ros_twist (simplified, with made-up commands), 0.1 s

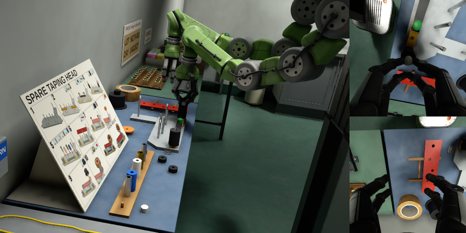R 571 -352 129, -1 0 -100, 0 100 0, 77, tips 18 -46 147, 18 47 147, -18 46 147, -18 -46 147. L 485 -173 90, 1 -4 -100, 97 26 0, 13, tips 19 15 146, 18 -13 145, -18 -7 146, -18 4 146. Base. Camera 415 1180 525, 7 -93 -35, -98 -12 13

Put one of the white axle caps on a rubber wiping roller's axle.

right_twist: {linear: {x: 0.000, y: 0.000, z: 0.000}, angular: {x: 0.00, y: 0.00, z: 0.00}}
right_gripper: {position: 0.076}
right_thumb: {thumb_x: 0.000, thumb_y: 0.000, thumb_z: 0.000}
right_index: {index_x: 0.000, index_y: 0.000, index_z: 0.000}
right_middle: {middle_x: 0.000, middle_y: 0.000, middle_z: 0.000}
right_ring: {ring_x: 0.000, ring_y: 0.000, ring_z: 0.000}
left_twist: {linear: {x: 0.002, y: -0.002, z: 0.006}, angular: {x: 0.01, y: 0.01, z: 0.09}}
left_gripper: {position: 0.001}
left_thumb: {thumb_x: 0.000, thumb_y: 0.050, thumb_z: 0.020}
left_index: {index_x: 0.000, index_y: -0.070, index_z: 0.030}
left_middle: {middle_x: 0.000, middle_y: -0.080, middle_z: 0.040}
left_ring: {ring_x: 0.000, ring_y: 0.080, ring_z: 0.040}
cmd_vel: {linear: {x: 0.000, y: 0.000}, angular: {z: 0.00}}
